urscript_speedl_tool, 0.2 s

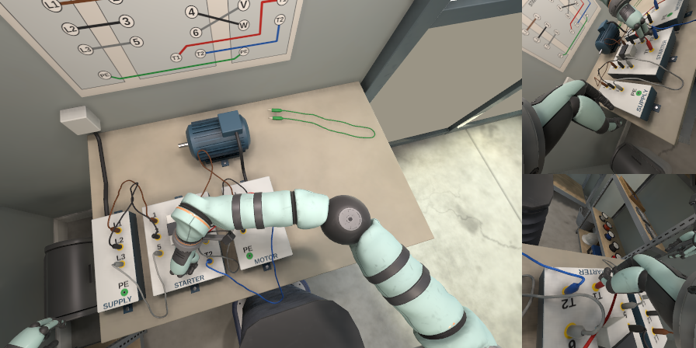R -139 682 0, 0 100 0, -52 0 -86, 0, tips 30 55 86, 17 35 54, 5 34 54. L -371 604 -136, 0 100 0, -23 0 -97, 10, tips 13 -23 104, 13 -55 106, 6 -37 62. Base. Camera 781, 6 94 33, 100 -6 0

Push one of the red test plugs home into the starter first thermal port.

speedl(in_tool([0.000, -0.003, 0.068, 0.00, 0.00, 0.00]), a=5) # right
rq_move(255) # right
set_thumb([0.000, 0.000, 0.000]) # right
set_index([0.000, 0.000, 0.000]) # right
set_middle([0.000, 0.000, 0.000]) # right
speedl(in_tool([0.000, 0.000, 0.000, 0.00, 0.00, 0.00]), a=5) # left
rq_move(223) # left
set_thumb([0.000, 0.000, 0.000]) # left
set_index([0.000, 0.000, 0.000]) # left
set_middle([0.000, 0.000, 0.000]) # left
set_base([0.000, 0.000, 0.00])
